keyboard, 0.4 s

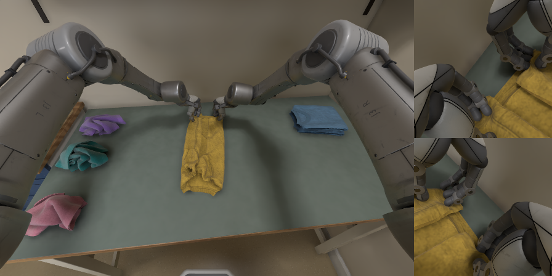R 60 548 661, -1 100 3, -38 -3 92, 3, tips 18 47 129, 24 64 133, 7 68 133, -11 69 131. L -61 544 667, 1 100 3, -39 3 -92, 24, tips 16 -33 133, 25 -71 135, 7 -73 135, -12 -71 131. Base. Head 0 46. Camera 1342, 0 72 69, 100 0 0

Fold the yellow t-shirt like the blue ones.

R> f1 z8 thumb -1 -9 4 index 1 3 1 middle 0 1 2 ring 0 -3 0 L> f1 x24 thumb 1 -13 -5 index -1 9 -3 middle -1 7 -2 ring 0 2 0
